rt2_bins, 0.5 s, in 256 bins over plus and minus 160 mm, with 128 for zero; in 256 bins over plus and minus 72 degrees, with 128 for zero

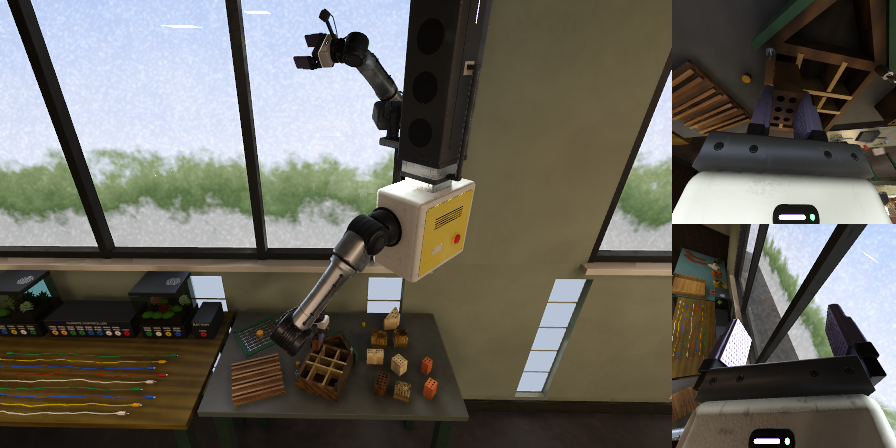R 400 175 1212, 90 44 -1, 36 -72 59, 94. L 278 258 141, 0 0 -100, -88 -47 0, 27. Base. Camera -566 891 1189, 67 -59 -44, -66 -75 0

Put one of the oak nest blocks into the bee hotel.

0 128 128 128 128 128 128 0 129 129 123 128 128 128 254 128 128 128
